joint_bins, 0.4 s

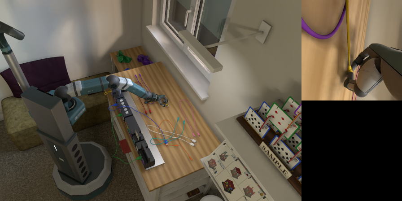R joints 44 80 57 -13 -59, 610 -561 783, -1 -71 -70, 100 -1 0, 1, tips 17 35 107, 19 56 108, 7 45 63. Torso joints 671. Base. Camera -676 -974 2351, 61 27 -75, 44 -90 4

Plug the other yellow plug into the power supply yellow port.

128 123 133 128 128 0 128 128 128 128 128 128 128 128 128 128 128 128 128
